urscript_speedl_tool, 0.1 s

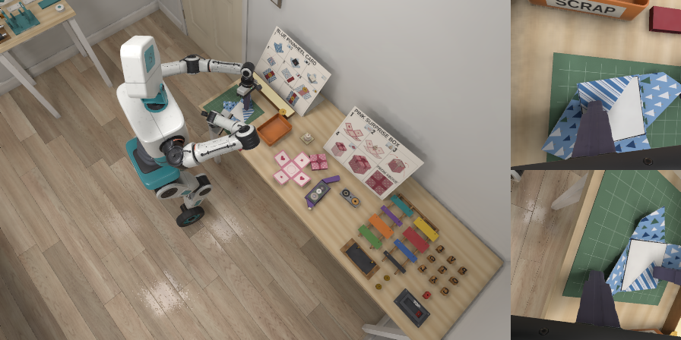R -70 1608 912, 26 90 35, 54 -43 72, 0. L 20 1617 1041, -1 97 -25, -58 -21 -79, 0. Base. Camera 1634, 4 93 38, 100 -4 0

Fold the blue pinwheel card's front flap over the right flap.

speedl(in_tool([0.006, 0.128, 0.004, -0.39, -0.01, -0.01]), a=5) # right
rq_move(255) # right
speedl(in_tool([0.000, 0.000, 0.000, 0.00, 0.00, 0.00]), a=5) # left
rq_move(255) # left
set_base([0.000, 0.000, 0.00])
